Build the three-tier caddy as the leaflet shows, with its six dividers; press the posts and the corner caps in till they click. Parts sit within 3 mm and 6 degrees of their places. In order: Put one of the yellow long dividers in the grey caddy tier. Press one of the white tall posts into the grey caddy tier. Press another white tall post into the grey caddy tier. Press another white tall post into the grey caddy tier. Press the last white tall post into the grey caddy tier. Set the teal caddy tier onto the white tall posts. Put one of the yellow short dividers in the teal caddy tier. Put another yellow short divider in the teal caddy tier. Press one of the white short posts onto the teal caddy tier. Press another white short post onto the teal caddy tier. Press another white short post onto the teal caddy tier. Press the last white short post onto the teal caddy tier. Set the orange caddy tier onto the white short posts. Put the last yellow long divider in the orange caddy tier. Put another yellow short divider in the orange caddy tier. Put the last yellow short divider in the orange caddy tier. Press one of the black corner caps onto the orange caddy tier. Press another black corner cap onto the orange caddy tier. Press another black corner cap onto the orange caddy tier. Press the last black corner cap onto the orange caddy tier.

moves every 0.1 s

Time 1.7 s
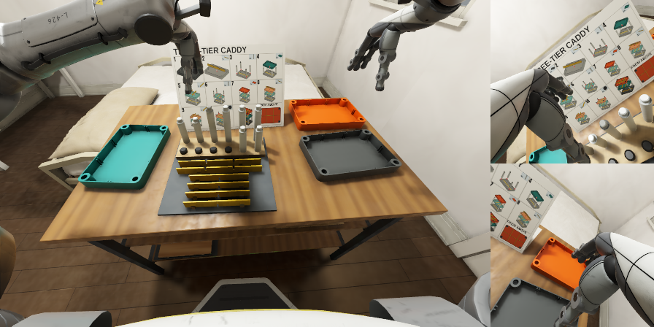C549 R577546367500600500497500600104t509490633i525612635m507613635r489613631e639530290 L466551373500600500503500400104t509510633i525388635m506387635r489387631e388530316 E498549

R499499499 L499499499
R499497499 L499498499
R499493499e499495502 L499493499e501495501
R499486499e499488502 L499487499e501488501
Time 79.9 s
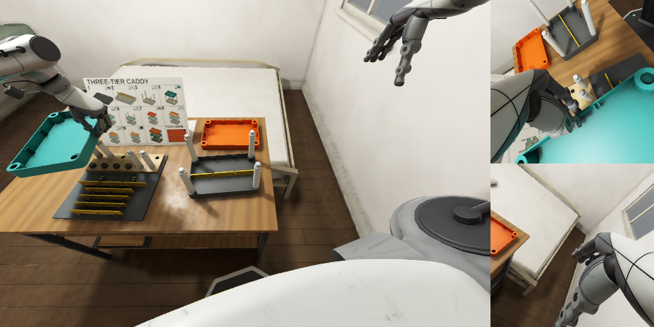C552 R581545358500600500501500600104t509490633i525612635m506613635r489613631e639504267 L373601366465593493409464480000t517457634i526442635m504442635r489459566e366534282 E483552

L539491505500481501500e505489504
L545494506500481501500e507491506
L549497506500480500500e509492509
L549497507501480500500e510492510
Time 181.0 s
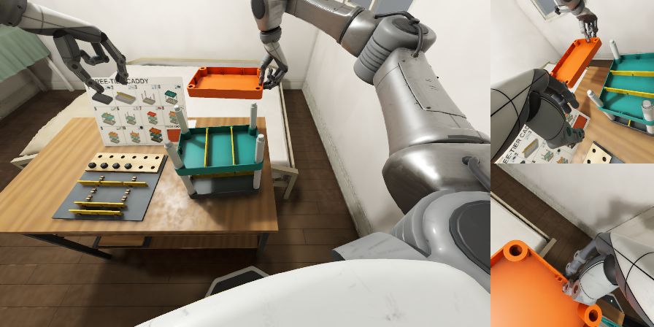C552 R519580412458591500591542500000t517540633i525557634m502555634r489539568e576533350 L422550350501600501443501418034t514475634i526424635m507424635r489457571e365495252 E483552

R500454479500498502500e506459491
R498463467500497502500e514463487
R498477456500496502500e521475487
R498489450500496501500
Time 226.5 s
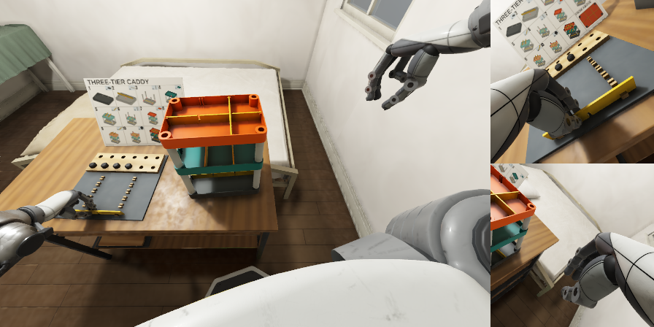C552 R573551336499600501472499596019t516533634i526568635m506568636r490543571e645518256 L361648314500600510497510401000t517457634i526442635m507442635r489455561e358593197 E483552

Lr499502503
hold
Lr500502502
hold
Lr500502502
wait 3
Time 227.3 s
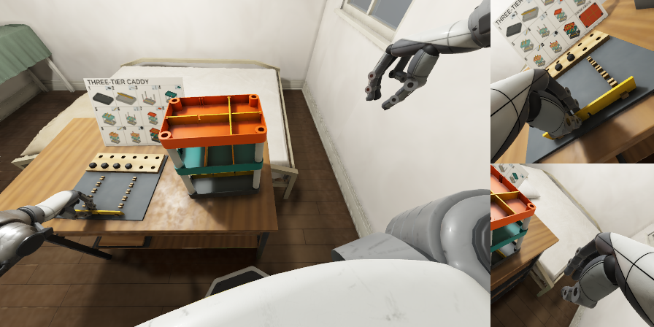C552 R573551336499600501472499596019t516533634i526568635m506568636r490543571e645518256 L361648314500600510497510401000t517457634i526442635m507442635r488459567e358593197 E483552

hold
L500489499
L500478499
L500467499
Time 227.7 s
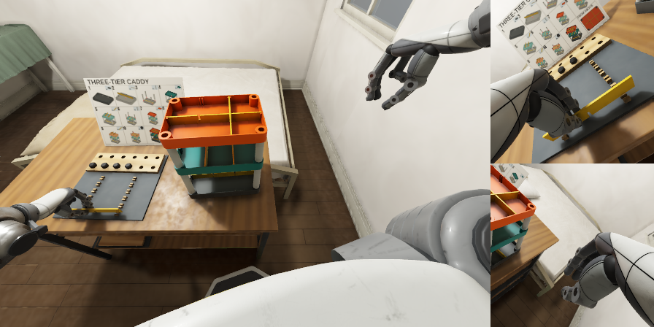C552 R573551336499600500472499596019t516533634i526568635m506568636r490543571e645518255 L361642314500600510497510401000t517457634i526442635m507442635r488459567e357590196 E483552

L501461499
L501453500
L502446501500501500500
L508444503500504500500
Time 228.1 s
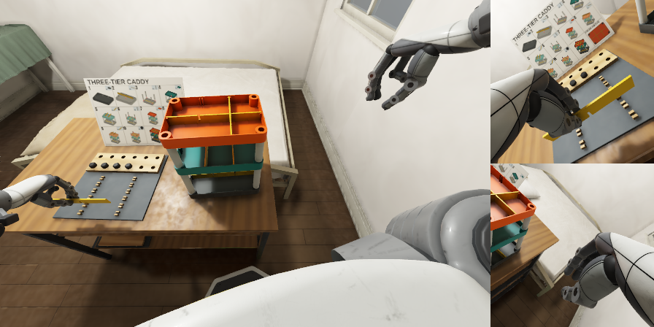C552 R573551336499600501472499596019t516533634i526568635m506568636r490543571e645518256 L362623314500599510496510401000t517457634i526442635m507442635r488459567e353578196 E483552

L517446507500507500500
L528452512500511500500e490475520
L536458516500514499500
L542465518500517499500
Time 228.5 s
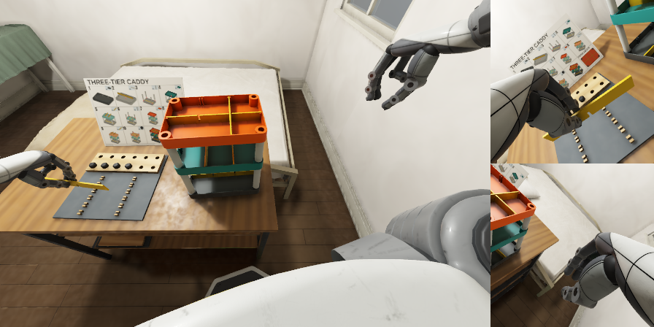C552 R573551336499600501472499596019t516533634i526568635m506568636r490543571e645518256 L374604320502600510480510403000t517457634i526442635m507442635r488459567e348567203 E483552

L545469519500518500500
L546471519500519500500
L546470520500519499500
L547470520500519499500
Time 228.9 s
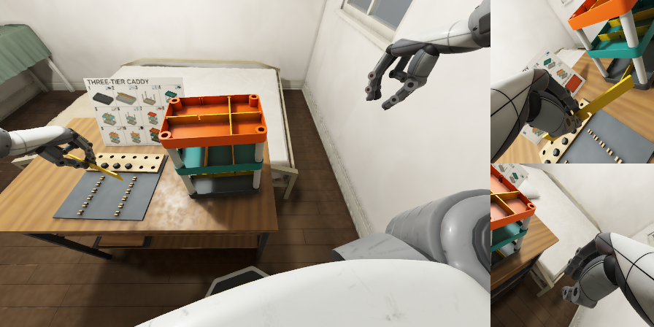C552 R573551335499600501472499596019t516533634i526568635m506568636r490543571e645518255 L392592328504600509455509411000t517457634i526442635m507442635r488459567e346565220 E483552

L547470520500519499500
L547471520500519499500
L546471521501519499500
L546471520501519499500
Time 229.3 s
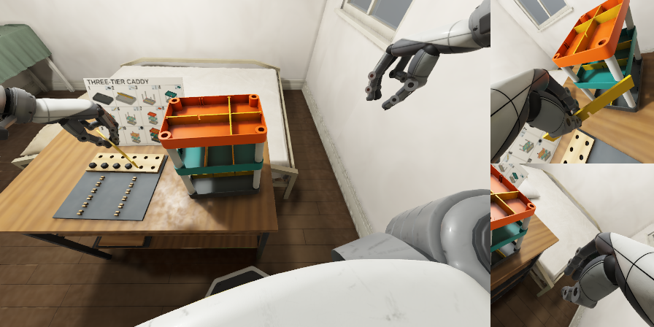C552 R573551335499600501472499596019t516533634i526568635m506568636r490543571e645518255 L412581336506600507433509427000t517457634i526442635m507442635r488459567e349565242 E483552

L546470520500519499500
L546470519500519499500
L546471519500518500500
L546471519501518500500
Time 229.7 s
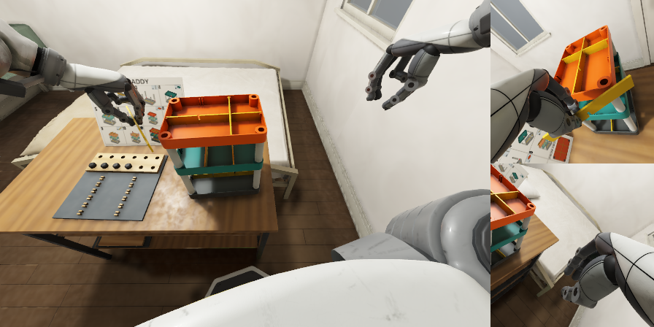C552 R573551335499600501472499596019t516533634i526568635m506568636r490543571e645518255 L431569344507600505416509447000t517457634i526442635m507442635r488459567e356561266 E483552

L546471519501518499500
L545471519500518499500
L545471519500518500500
L546473519501519500500
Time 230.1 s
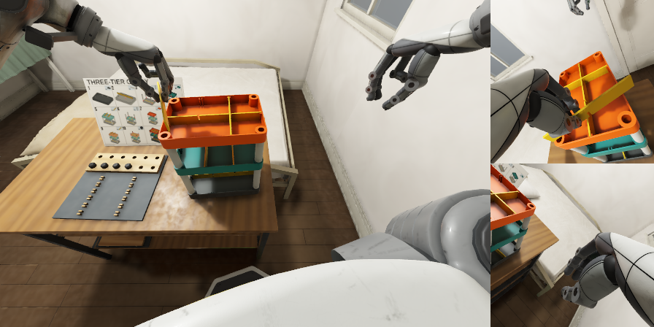C552 R573551335499600501472499596019t516533634i526568635m506568636r490543571e645518255 L450558353509600502405509471000t517457634i526442635m507442635r488459567e370555287 E483552

L545479519501518499500
L541499517501516499500
L534519514501514500500
L519532508501508500500
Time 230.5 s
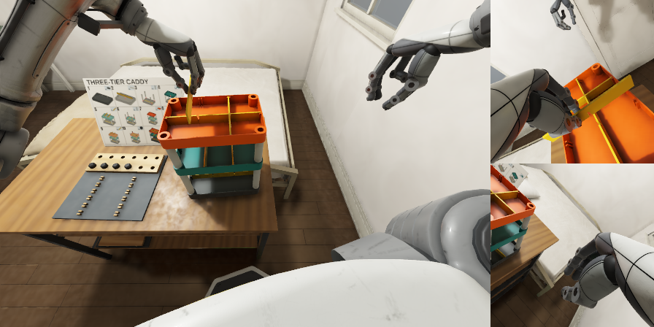C552 R573551335499600500472499596019t516533634i526568635m506568636r490543571e645518255 L466559360509600501401509494000t517457634i526442635m507442635r488459567e386552301 E483552

L507532502
L500521498
hold
L499500498500501500500
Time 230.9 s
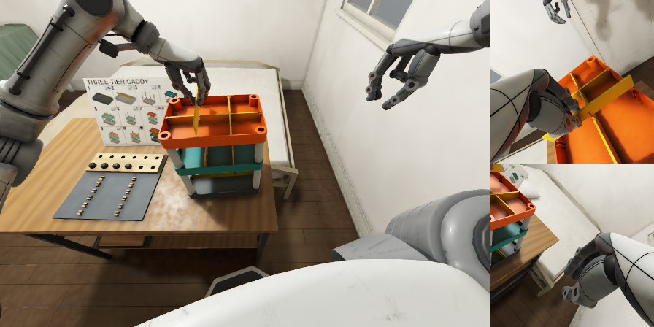C552 R573551335499600501472499596019t516533634i526568635m506568636r490543571e645518255 L467567360510600501401510494000t517457634i526442635m507442635r488459567e387558301 E483552

hold
L500499499500500500500
hold
hold
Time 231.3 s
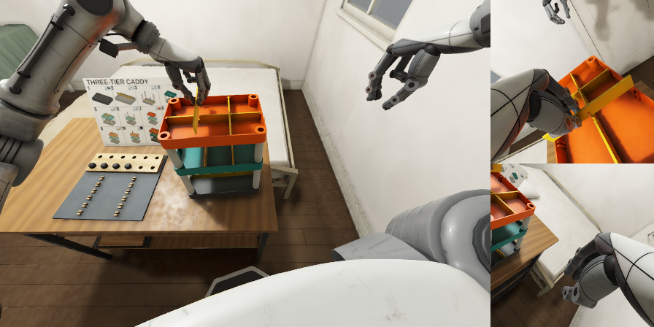C552 R573551335499600500472499596019t516533634i526568635m506568636r490543571e645518254 L467567360509600501401509494000t517457634i526442635m507442635r488459567e387558302 E483552

hold
hold
L499499498
L498499498
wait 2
